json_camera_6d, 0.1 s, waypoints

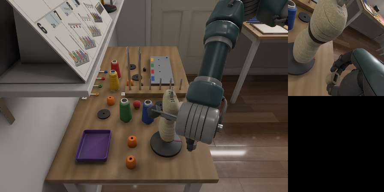R 147 140 556, 5 78 62, 45 -57 69, 25, tips 16 26 124, 24 66 125, 7 66 125, -10 42 58, -22 41 53. Base. Camera 591, -1 -77 -63
{"arm": {"position": [0.147, 0.140, 0.556], "rotation": [-0.893, -0.241, 0.381, 0.448, -0.574, 0.686], "gripper": 0.025, "thumb": [0.016, 0.026, 0.124], "index": [0.024, 0.066, 0.125], "middle": [0.007, 0.066, 0.125], "ring": [-0.010, 0.042, 0.058], "little": [-0.022, 0.041, 0.053]}, "base": [0.000, 0.000, 0.000]}

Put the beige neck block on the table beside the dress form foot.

{"arm": {"position": [0.146, 0.167, 0.580], "rotation": [-0.895, -0.239, 0.375, 0.442, -0.573, 0.690], "gripper": 0.012, "thumb": [0.017, 0.033, 0.123], "index": [0.023, 0.063, 0.125], "middle": [0.007, 0.064, 0.124], "ring": [-0.011, 0.042, 0.058], "little": [-0.021, 0.041, 0.052]}, "base": [0.000, 0.000, 0.000]}
